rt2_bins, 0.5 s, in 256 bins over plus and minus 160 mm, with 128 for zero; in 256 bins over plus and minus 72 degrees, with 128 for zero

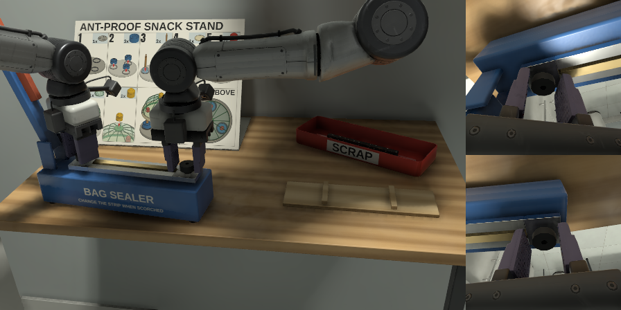R 87 109 101, 0 0 -100, -67 -74 0, 36. L 241 250 101, 0 0 -100, -96 -27 0, 34. Base. Camera -597 407 488, 77 -44 -45, -52 -85 -5

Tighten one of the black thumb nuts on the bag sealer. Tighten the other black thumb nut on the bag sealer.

0 128 128 128 129 128 230 162 128 128 128 128 127 231 163 128 128 128
